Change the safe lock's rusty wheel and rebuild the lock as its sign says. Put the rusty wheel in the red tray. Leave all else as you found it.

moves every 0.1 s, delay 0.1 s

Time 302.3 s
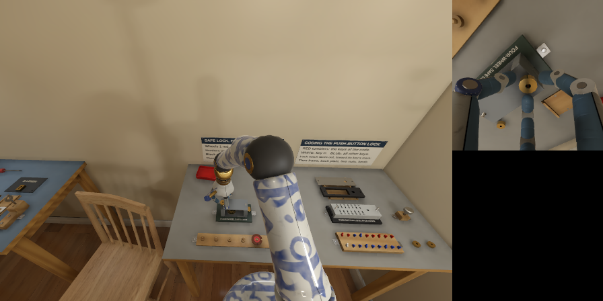C540 R497680374498600500462499593035t500474646i522513646m478513646e521562318

R500499500501445500500
R500500500500444500500
R500500500500444500500
R500500500500445500500
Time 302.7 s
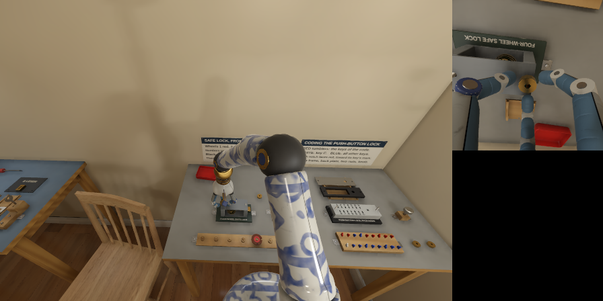C540 R497680373499600499406499534035t500474646i522513646m478513646e528564320

R500500500500445500500
R500500500500444500500
R500499500501444500500
R500499499501444500500
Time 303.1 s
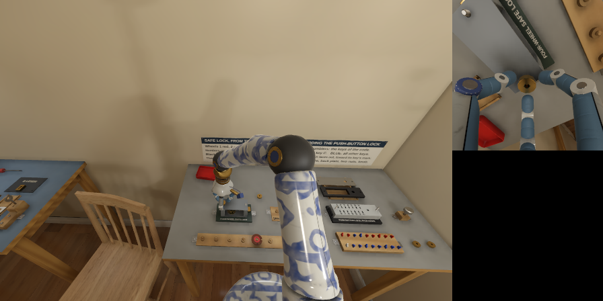C540 R497680373500600498411499454035t500474646i522513646m478513646e534567323

R500500499500444500500
R501500500500444500500
R501500500501444500500
R500500499501447500500
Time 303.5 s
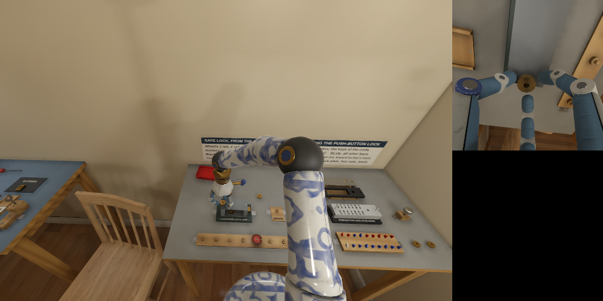C540 R497680373502600498464499407035t500474646i522513646m478513646e541569325

R500501500500456500500
R500502500500469500500
R500502500500484500500
hold
